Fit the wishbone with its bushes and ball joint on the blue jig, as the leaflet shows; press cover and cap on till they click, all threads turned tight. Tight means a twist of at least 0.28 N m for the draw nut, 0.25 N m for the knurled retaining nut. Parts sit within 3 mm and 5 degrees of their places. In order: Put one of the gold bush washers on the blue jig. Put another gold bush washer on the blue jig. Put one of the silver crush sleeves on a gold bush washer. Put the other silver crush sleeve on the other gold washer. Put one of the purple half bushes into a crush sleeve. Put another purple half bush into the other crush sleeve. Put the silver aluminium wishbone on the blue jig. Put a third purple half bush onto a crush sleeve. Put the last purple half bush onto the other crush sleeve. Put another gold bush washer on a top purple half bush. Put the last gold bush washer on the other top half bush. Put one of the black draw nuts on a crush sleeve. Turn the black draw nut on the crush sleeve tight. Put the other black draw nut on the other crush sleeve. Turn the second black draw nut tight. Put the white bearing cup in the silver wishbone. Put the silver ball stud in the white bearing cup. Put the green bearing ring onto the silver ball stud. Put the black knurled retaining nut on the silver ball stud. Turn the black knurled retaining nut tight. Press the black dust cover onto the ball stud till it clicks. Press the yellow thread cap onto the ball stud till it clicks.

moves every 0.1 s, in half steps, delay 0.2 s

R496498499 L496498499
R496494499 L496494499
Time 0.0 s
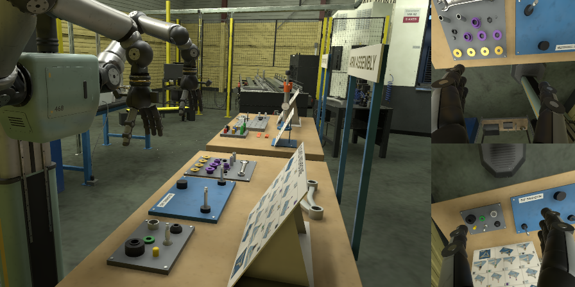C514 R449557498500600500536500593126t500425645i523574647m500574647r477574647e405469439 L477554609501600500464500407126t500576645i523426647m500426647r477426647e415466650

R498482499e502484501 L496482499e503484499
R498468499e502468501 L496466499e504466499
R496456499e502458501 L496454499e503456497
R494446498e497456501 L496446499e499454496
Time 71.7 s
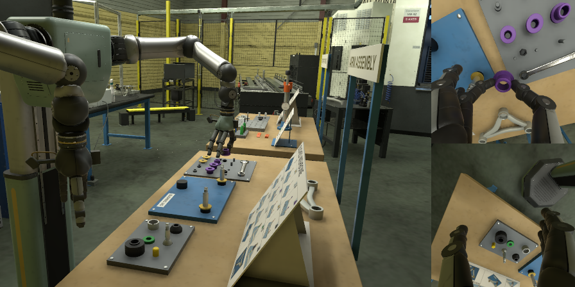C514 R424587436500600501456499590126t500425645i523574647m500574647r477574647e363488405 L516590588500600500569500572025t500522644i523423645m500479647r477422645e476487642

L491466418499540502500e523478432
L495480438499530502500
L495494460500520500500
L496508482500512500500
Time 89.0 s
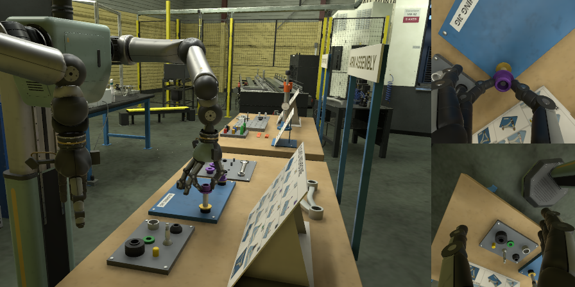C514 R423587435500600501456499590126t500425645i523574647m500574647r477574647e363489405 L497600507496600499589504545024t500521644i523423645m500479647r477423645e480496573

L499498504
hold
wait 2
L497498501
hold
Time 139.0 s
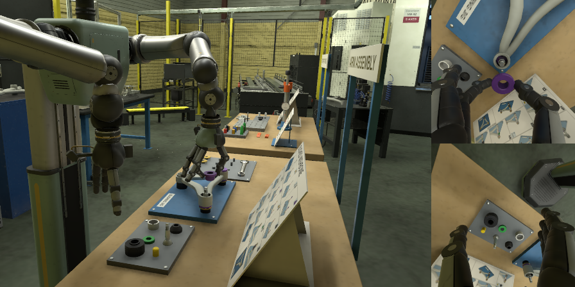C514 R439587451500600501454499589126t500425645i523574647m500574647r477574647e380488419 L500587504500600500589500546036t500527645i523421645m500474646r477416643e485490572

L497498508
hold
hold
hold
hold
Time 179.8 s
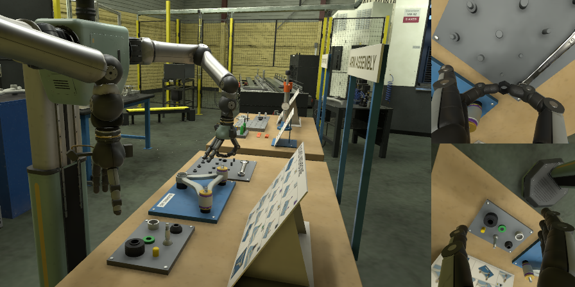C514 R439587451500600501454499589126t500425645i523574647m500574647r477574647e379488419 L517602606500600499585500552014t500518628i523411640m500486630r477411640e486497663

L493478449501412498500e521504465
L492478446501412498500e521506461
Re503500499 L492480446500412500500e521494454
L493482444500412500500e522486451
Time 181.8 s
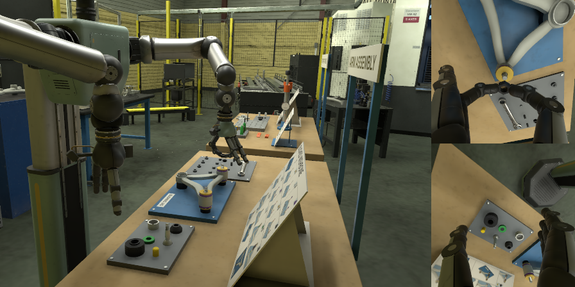C514 R439587451500600501454499589126t500425645i523574647m500574647r477574647e379488419 L513594570500600500419500559014t500518628i523411640m500486630r477411640e497490634

hold
L499498504
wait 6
L496514505496500499500
L494530506492500499500
L495532507
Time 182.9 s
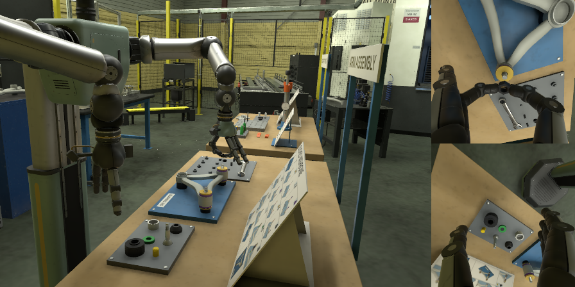C514 R439587451500600501454499589126t500425645i523574647m500574647r477574647e379488419 L513595570500600499419501559014t500518628i523411640m500486630r477411640e497491635

L498524506
L497514501
L497508501
Lt500496499m500508495
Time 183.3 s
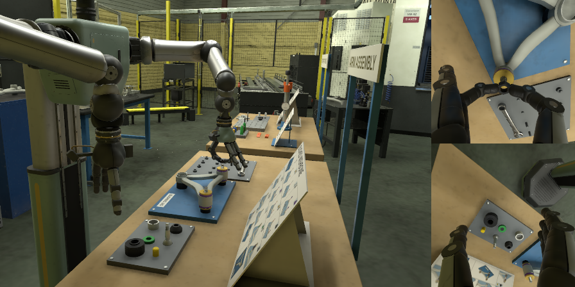C514 R439587451500600501454499589126t500425645i523574647m500574647r477574647e379488419 L513600570500600497419502559014t500518628i523411640m500486630r477411640e497495637

hold
hold
hold
L499502502
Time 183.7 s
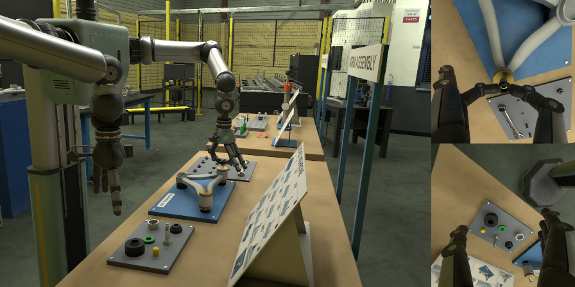C514 R439587451500600501454499589126t500425645i523574647m500574647r477574647e379488419 L513601570500600497419502559014t500518629i523411640m500486630r477411640e497495637

L499504502
L497506501
L497506501
L497506501
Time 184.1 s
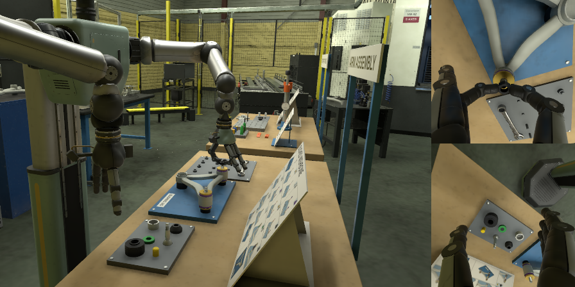C514 R439587451500600501454499589126t500425645i523574647m500574647r477574647e379488419 L513602570500600497419502559014t500518629i523411640m500486630r477411640e497496637

L497506501
L497506501
L497504503
L497502503
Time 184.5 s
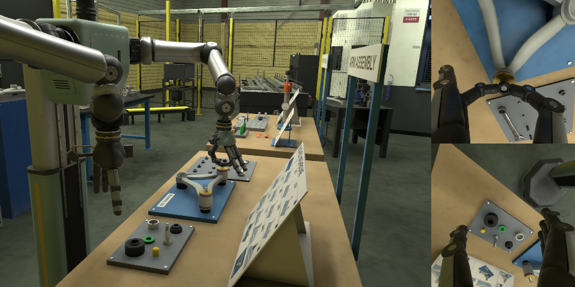C514 R439587451500600501454499589126t500425645i523574647m500574647r477574647e379488419 L513603570500600497419502559014t500518629i523411640m500486630r477411640e497497636

hold
hold
hold
hold
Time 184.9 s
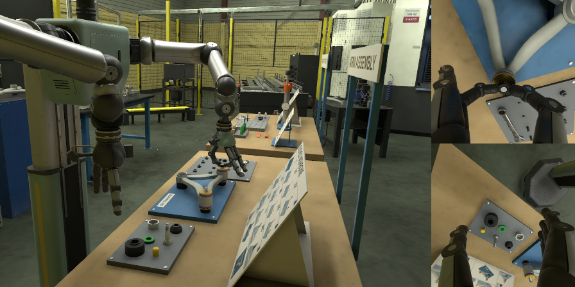C514 R439587451500600501454499589126t500425645i523574647m500574647r477574647e379488419 L513604570500600497419502559014t500518629i523411640m500486630r477411640e497497636

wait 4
L497498501498506499500
L496500501498536499500
L495500502499570497500
L495502502501586498500
L497502503501588498500
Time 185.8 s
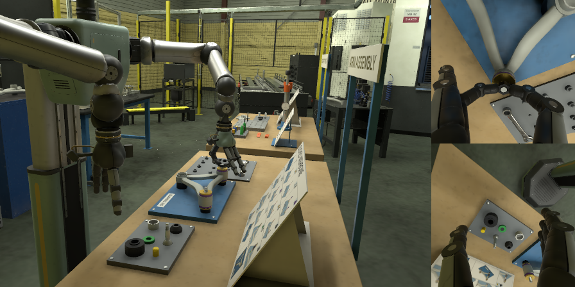C514 R439587451500600501454499589126t500425645i523574647m500574647r477574647e379488419 L513604570500600496437503578014t500518629i523411640m500486630r477411640e497496636

L497502503499588497500
L497502503499590497500
L497502503501590496500
L496502505501590496500
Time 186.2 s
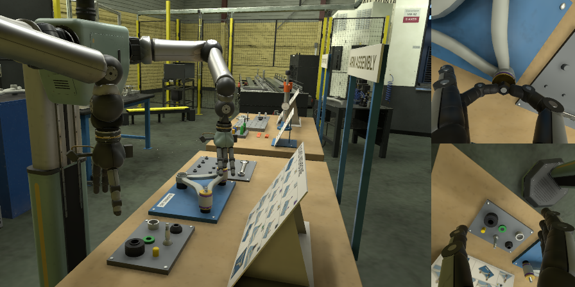C514 R439587451500600501454499589126t500425645i523574647m500574647r477574647e379488419 L513604570500600496499504600014t500518628i523411640m500486629r477411640e497494635

L496502505499588497500
L496500505499586497500
L498500506501588498500t500496498m500508497
L498502506501590498500
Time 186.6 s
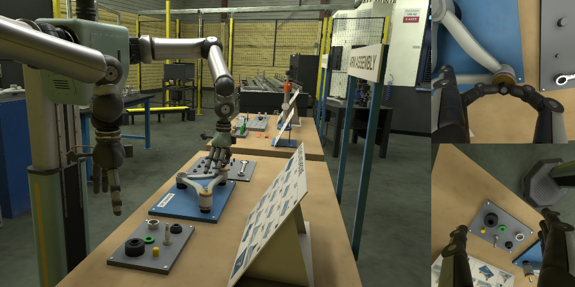C514 R439587451500600501454499589126t500425645i523574647m500574647r477574647e379488419 L512604570500600496561503579014t500518629i523411640m500486629r477411640e497490633

L498502506501588498500
L498502506499588497500
L500502506499588497500
L500500506499588496500
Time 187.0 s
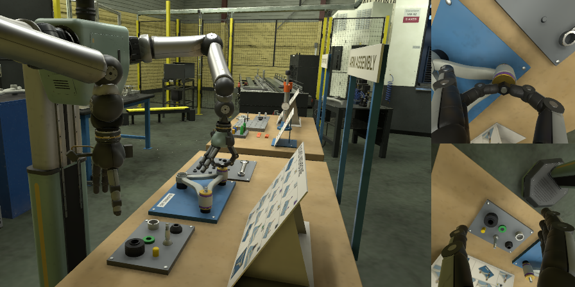C514 R439587451500600501454499589126t500425645i523574647m500574647r477574647e379488419 L512605570499600496597502524014t500518628i523411640m500486629r477411640e497487631

L500500506501588496500
L502502507501588498500
L502502505499586497500
L502500505499588497500
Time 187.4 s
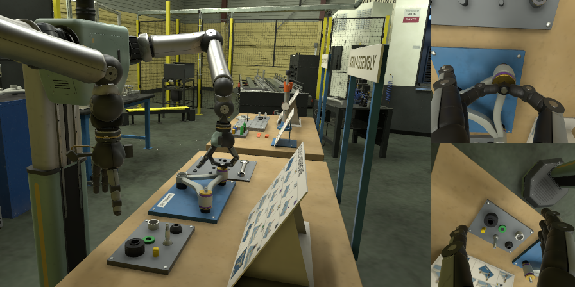C514 R439587451500600501454499589126t500425645i523574647m500574647r477574647e379488419 L512605570500600497594499467014t500518628i523411640m500486629r477411640e497484629

L502500505499588497500
L502502505499588497500
L502500505501588496500
L502500505501588496500
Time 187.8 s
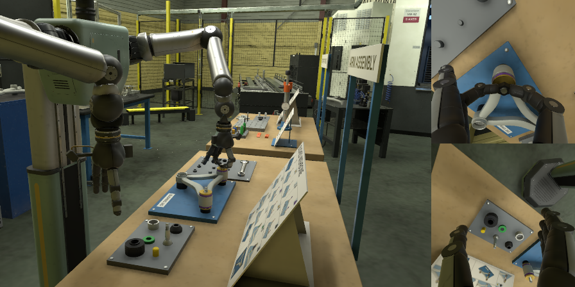C514 R439587451500600501454499589126t500425645i523574647m500574647r477574647e379488419 L512605571499600496546497412014t500518628i523411640m500487629r477411640e497480625

L503502503499588497500
L503500503499588497500
L503500503499588497500
L503500503499586497500m500506498
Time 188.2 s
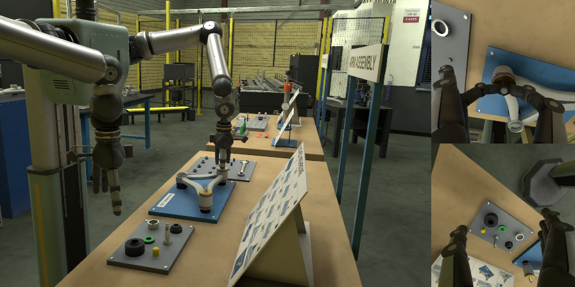C514 R439587451500600501454499589126t500425645i523574647m500574647r477574647e379488419 L512605570500600496481496402014t500519628i523411640m500487629r477411640e496476621

L501502503499588497500
L501502503501582496500
L501500504501550498500
L501500504500518500500
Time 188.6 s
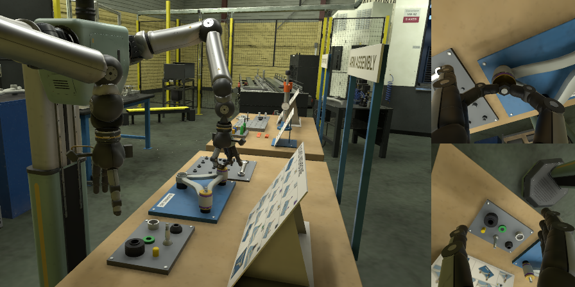C514 R439587451500600501454499589126t500425645i523574647m500574647r477574647e379488419 L513605570500600496426498433014t500519628i523411640m500487629r477411640e495474619

hold
hold
L501502504t500496498m500505498e502510505
L501502504500496500500t500499500m500502500e504516512
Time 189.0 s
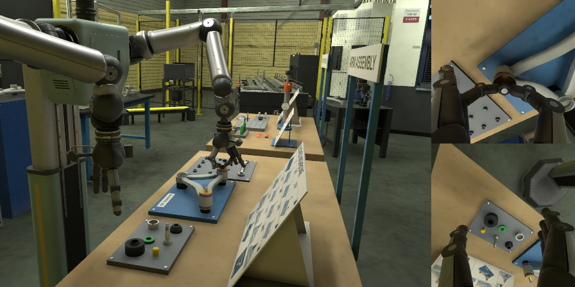C514 R439587451500600501454499589126t500425645i523574647m500574647r477574647e379488419 L513605570500600496420498440014t500519628i523411640m500487630r477411640e495474619

L501502504500494500500t500501500m500499500e504516512
L499502502498490499500e503518514
L499502502500472500500t500501500m500499500e506536530
L497500501499450502500t500501500m500499500e507556545
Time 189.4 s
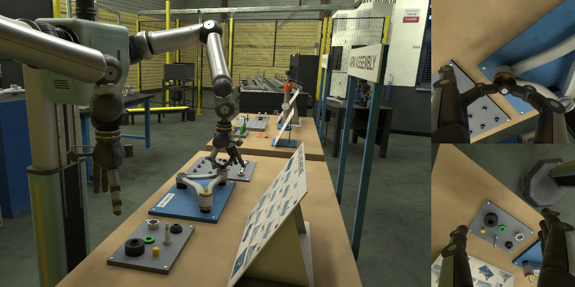C514 R439587451500600501454499589126t500425645i523574647m500574647r477574647e379488419 L513605570500600496422498437017t500520629i523411640m500486630r477411640e496477622

L497498501499424502500t500503500m500497500e505574555
L497498503499402502500t500504500m500496500e501576549
L497498503499392502500
L497498501501392503500t500502500
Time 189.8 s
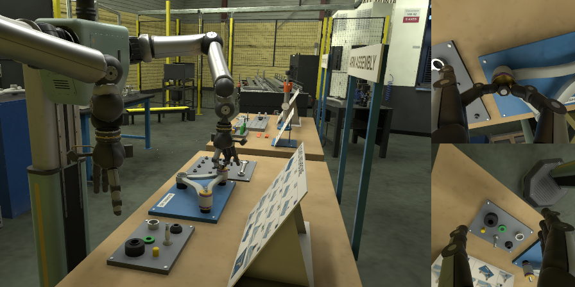C514 R439587451500600501454499589126t500425645i523574647m500574647r477574647e379488419 L513605571500600496467496406022t500522628i523411640m500483630r477411640e497490633

L498496499501390503500t500499500i500499499r500499499
L498498499499390502500i500493495m500499500r500493495
Re504498499 L497498501499392502500i500494496r500494496e498520506
L497498503499390504500i500489491m500499501r500489491
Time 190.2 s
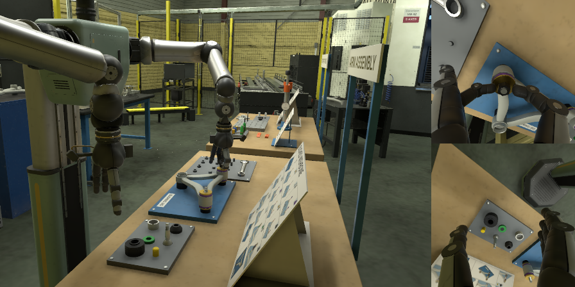C514 R439587451500600501454499589126t500425645i523574647m500574647r477574647e379488419 L513605571500600496546497411024t500523628i523411640m500481630r477411640e497497636

L497496501499390502500
L499498502501390503500i500493494r500493494e501516498
Re504496499 L500496500501390504500i500495496r500495496
L498496499499392502500
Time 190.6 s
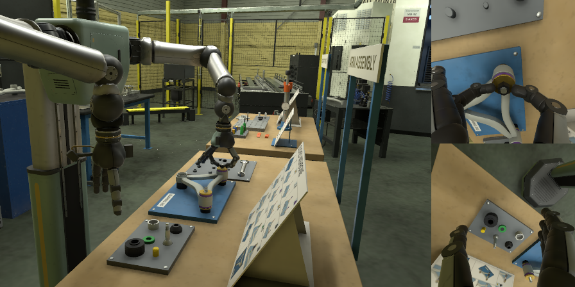C514 R439587451500600501454499589126t500425645i523574647m500574647r477574647e379489419 L513604571500600496597499475025t500522628i523400632m500480631r477400632e496501638

L497498501499392502500
L497502503501390503500
L499498502501392503500e498518499
L497498501499390502500
